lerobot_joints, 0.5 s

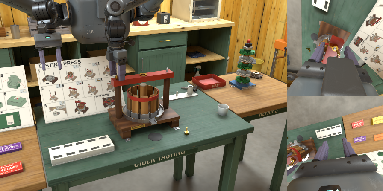R joints 136 53 -120 115 -76 9 -32, 507 -299 1150, 34 -1 -94, 0 -100 1, 47. L joints 119 4 -111 99 -67 25 108, 431 -24 1052, 0 0 -100, -97 -23 0, 66. Torso joints 582. Base. Camera 1601 -339 1518, -85 32 -42, 35 94 1
{"right_j1.pos": 135.6, "right_j2.pos": 53.4, "right_j3.pos": -120.2, "right_j4.pos": 114.7, "right_j5.pos": -75.7, "right_j6.pos": 9.5, "right_j7.pos": -31.6, "right_grip.pos": 50, "left_j1.pos": 118.9, "left_j2.pos": 4.4, "left_j3.pos": -111.3, "left_j4.pos": 99.4, "left_j5.pos": -66.8, "left_j6.pos": 25.5, "left_j7.pos": 108.3, "left_grip.pos": 70, "t1.pos": 582.1, "forward.pos": 0.0, "left.pos": 0.0, "turn_left.pos": 0.0}

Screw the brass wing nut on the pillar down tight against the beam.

{"right_j1.pos": 135.6, "right_j2.pos": 53.5, "right_j3.pos": -120.2, "right_j4.pos": 114.7, "right_j5.pos": -75.7, "right_j6.pos": 9.5, "right_j7.pos": -31.6, "right_grip.pos": 50, "left_j1.pos": 118.7, "left_j2.pos": 4.3, "left_j3.pos": -111.3, "left_j4.pos": 99.6, "left_j5.pos": -66.7, "left_j6.pos": 25.1, "left_j7.pos": 108.6, "left_grip.pos": 28, "t1.pos": 582.1, "forward.pos": -0.1, "left.pos": -0.1, "turn_left.pos": 0.0}
